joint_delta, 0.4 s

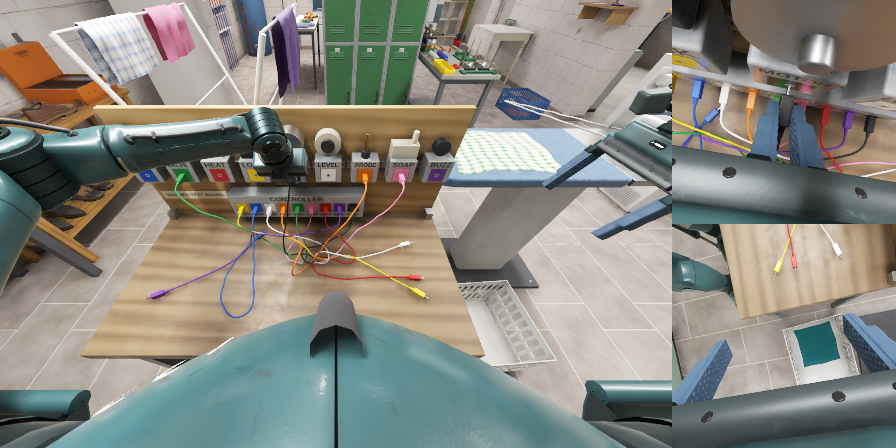R joints 95 85 -82 97 118 -98 -73, 379 -403 316, -2 43 -90, 100 1 -2, 110. L joints 89 32 -95 93 62 -71 68, 584 121 209, 49 0 -87, 0 -100 0, 12. Torso joints 451. Base. Head 0 49. Camera 106 0 576, 66 0 -75, 0 -100 0

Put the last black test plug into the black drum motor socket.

R499496499495499500499500 L497487503463504511478488 B500500500
